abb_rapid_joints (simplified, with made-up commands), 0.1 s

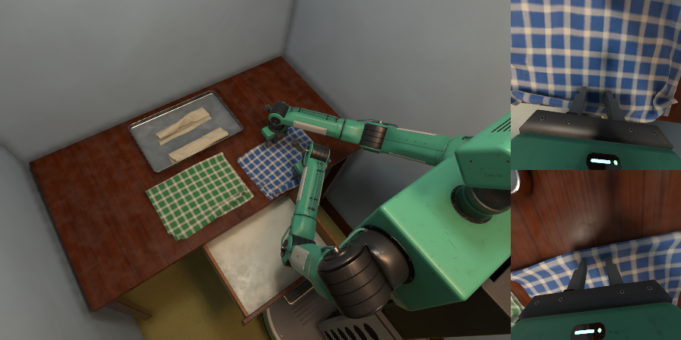R joints 46 6 -54 50 39 -80 34, 681 -83 818, 0 0 -100, 0 -100 0, 36. L joints 18 -8 -48 80 -1 -89 48, 498 -97 822, 21 -1 -98, 0 -100 1, 36. Torso joints 811. Base. Camera 118 519 1996, 36 -34 -87, -56 -82 9
T_ROB_R: MoveAbsJ [46.4,5.7,-53.7,49.7,39.1,-80.4,33.8], v10, fine, tool0;
T_ROB_R: g_MoveTo 35.8;
T_ROB_L: MoveAbsJ [17.8,-7.7,-47.7,79.7,-0.9,-88.5,48.1], v10, fine, tool0;
T_ROB_L: g_MoveTo 35.8;
Set_torso [810.8];
Set_base [0.0,0.0,0.0];

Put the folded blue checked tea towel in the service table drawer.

T_ROB_R: MoveAbsJ [46.3,5.4,-53.7,48.8,39.1,-79.7,33.5], v40, fine, tool0;
T_ROB_L: MoveAbsJ [17.8,-7.7,-47.6,79.1,-0.9,-87.9,48.1], v30, fine, tool0;
